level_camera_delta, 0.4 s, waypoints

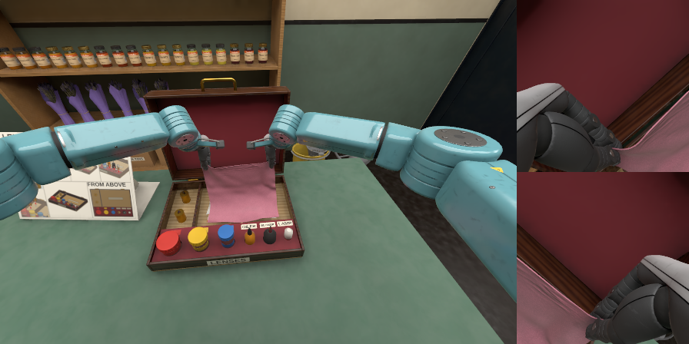R 40 417 508, 0 100 0, -10 0 100, 0, tips 13 39 125, 19 51 126, 4 49 124. L -169 409 487, 0 100 0, 10 0 -100, 0, tips 15 -41 125, 23 -47 125, 5 -47 126. Base. Head -5 42. Camera 594, 0 67 74, 100 0 0

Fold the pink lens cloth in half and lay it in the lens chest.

R498530524500500500500t504523490i501483493m501495498 L498529524500500500500t502480492i497512495m500506497 B500500500 E501500
